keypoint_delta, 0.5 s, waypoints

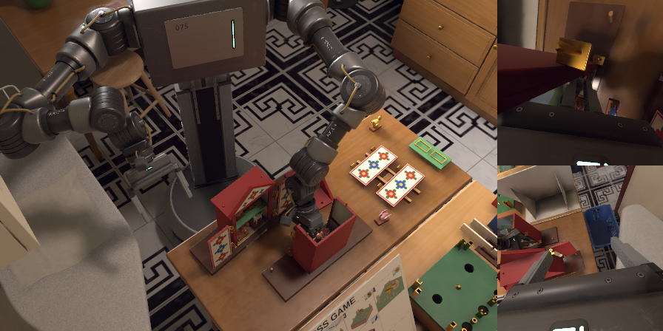R -217 973 572, 41 71 -57, -81 0 -58, 110. L 155 1237 594, 10 91 -41, -58 39 72, 15. Base. Camera 1314, -1 82 58, 100 1 0

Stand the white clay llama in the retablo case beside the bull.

R500500500500500500500499500 L500506499504498500497503508 B500500500
